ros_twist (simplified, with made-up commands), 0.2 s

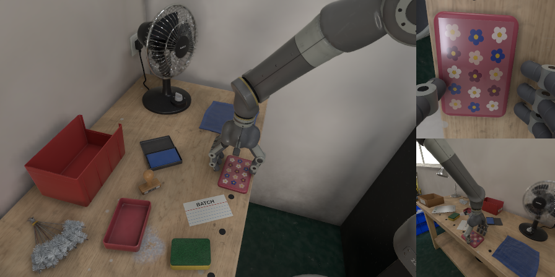R 349 -475 28, 0 0 -100, 85 -52 0, 90, tips 0 -62 175, 30 51 178, 0 51 178, -30 51 178. Camera 635 71 660, -24 -71 -66, -96 26 8

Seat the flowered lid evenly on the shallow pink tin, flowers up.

twist: {linear: {x: 0.000, y: 0.000, z: 0.000}, angular: {x: 0.00, y: 0.00, z: 0.00}}
gripper: {position: 0.085}
thumb: {thumb_x: 0.000, thumb_y: 0.000, thumb_z: 0.000}
index: {index_x: 0.000, index_y: -0.013, index_z: 0.000}
middle: {middle_x: 0.000, middle_y: -0.013, middle_z: 0.000}
ring: {ring_x: 0.000, ring_y: -0.013, ring_z: 0.000}
